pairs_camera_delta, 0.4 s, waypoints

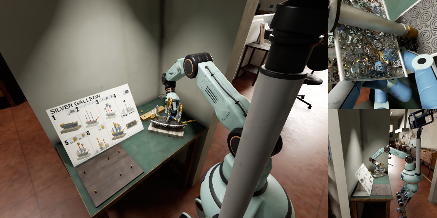R 66 48 961, 15 96 -23, -16 25 95, 17, tips 0 27 101, 10 4 145, -11 4 145. Base. Camera 705, 5 -80 -60

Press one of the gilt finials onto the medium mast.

position x=+13 y=-47 z=+43 rotation rx=+5.4 ry=-10.0 rz=-7.0 grip=-15 thumb thumb_x=+0 thumb_y=+0 thumb_z=+1 index index_x=-9 index_y=-1 index_z=-4 middle middle_x=+8 middle_y=-1 middle_z=-4
